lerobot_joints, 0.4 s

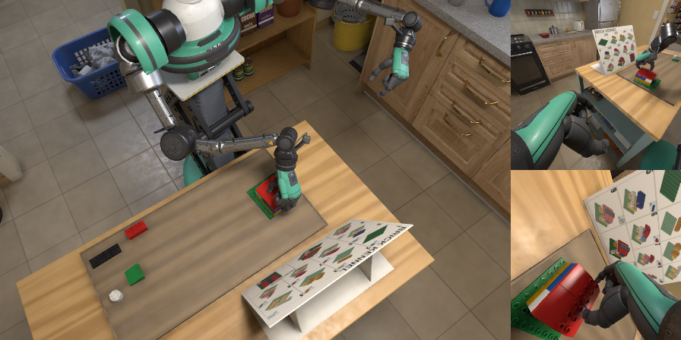R joints 47 12 -45 81 6 -104 26, 530 -129 965, -27 -43 -86, 96 -6 -27, 38, tips 15 11 124, 15 83 125, 6 43 74, -10 41 65, -22 40 58. L joints 36 62 -21 73 110 -82 -23, 477 373 1060, -28 -51 -82, -87 49 0, 38, tips 15 -10 124, 15 -84 125, 6 -43 74, -10 -40 66, -21 -39 59. Torso joints 362. Base. Camera 892 -485 2014, -40 31 -86, 66 75 -4
{"right_j1.pos": 46.5, "right_j2.pos": 11.6, "right_j3.pos": -45.5, "right_j4.pos": 81.5, "right_j5.pos": 6.0, "right_j6.pos": -104.1, "right_j7.pos": 26.1, "right_grip.pos": 39, "right_thumb_x.pos": 14.6, "right_thumb_y.pos": 10.6, "right_thumb_z.pos": 124.0, "right_index_x.pos": 15.0, "right_index_y.pos": 82.7, "right_index_z.pos": 125.3, "right_middle_x.pos": 6.3, "right_middle_y.pos": 43.5, "right_middle_z.pos": 73.7, "right_ring_x.pos": -9.9, "right_ring_y.pos": 40.6, "right_ring_z.pos": 64.6, "right_little_x.pos": -21.9, "right_little_y.pos": 39.9, "right_little_z.pos": 57.9, "left_j1.pos": 35.8, "left_j2.pos": 61.9, "left_j3.pos": -21.2, "left_j4.pos": 72.7, "left_j5.pos": 110.0, "left_j6.pos": -81.8, "left_j7.pos": -23.0, "left_grip.pos": 40, "left_thumb_x.pos": 15.2, "left_thumb_y.pos": -10.2, "left_thumb_z.pos": 124.4, "left_index_x.pos": 15.1, "left_index_y.pos": -83.6, "left_index_z.pos": 125.1, "left_middle_x.pos": 6.2, "left_middle_y.pos": -43.4, "left_middle_z.pos": 74.3, "left_ring_x.pos": -10.0, "left_ring_y.pos": -40.4, "left_ring_z.pos": 65.7, "left_little_x.pos": -21.1, "left_little_y.pos": -39.5, "left_little_z.pos": 59.2, "t1.pos": 362.4, "forward.pos": 0.0, "left.pos": 0.0, "turn_left.pos": 0.0}

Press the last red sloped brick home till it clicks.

{"right_j1.pos": 46.7, "right_j2.pos": 13.9, "right_j3.pos": -42.8, "right_j4.pos": 86.8, "right_j5.pos": 9.9, "right_j6.pos": -105.8, "right_j7.pos": 25.8, "right_grip.pos": 39, "right_thumb_x.pos": 14.7, "right_thumb_y.pos": 10.8, "right_thumb_z.pos": 124.0, "right_index_x.pos": 15.0, "right_index_y.pos": 82.9, "right_index_z.pos": 125.3, "right_middle_x.pos": 6.3, "right_middle_y.pos": 43.4, "right_middle_z.pos": 74.4, "right_ring_x.pos": -9.9, "right_ring_y.pos": 40.6, "right_ring_z.pos": 65.7, "right_little_x.pos": -21.1, "right_little_y.pos": 39.4, "right_little_z.pos": 59.1, "left_j1.pos": 35.6, "left_j2.pos": 61.9, "left_j3.pos": -21.2, "left_j4.pos": 72.9, "left_j5.pos": 110.0, "left_j6.pos": -81.6, "left_j7.pos": -22.9, "left_grip.pos": 40, "left_thumb_x.pos": 15.2, "left_thumb_y.pos": -10.3, "left_thumb_z.pos": 124.4, "left_index_x.pos": 15.1, "left_index_y.pos": -83.6, "left_index_z.pos": 125.1, "left_middle_x.pos": 6.2, "left_middle_y.pos": -43.4, "left_middle_z.pos": 74.4, "left_ring_x.pos": -9.8, "left_ring_y.pos": -40.0, "left_ring_z.pos": 65.1, "left_little_x.pos": -21.1, "left_little_y.pos": -39.8, "left_little_z.pos": 59.3, "t1.pos": 363.2, "forward.pos": 0.0, "left.pos": 0.0, "turn_left.pos": 0.0}
